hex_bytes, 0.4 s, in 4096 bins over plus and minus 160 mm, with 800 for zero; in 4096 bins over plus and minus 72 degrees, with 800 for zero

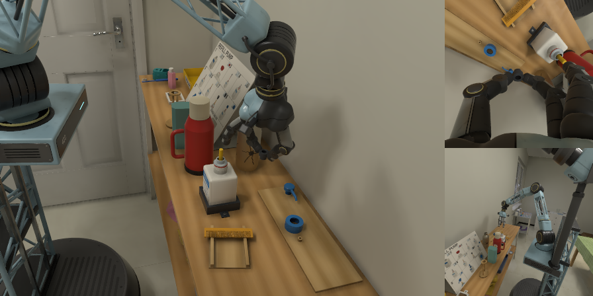R 122 480 762, 6 96 26, -78 -12 61, 17, tips 0 -23 175, 30 94 176, 0 17 178, -30 95 176. Base. Camera 714, 2 53 85, 100 -4 0

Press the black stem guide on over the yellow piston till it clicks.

83CC378437B88296E4FC7800800800800800800800800800800800800800800800
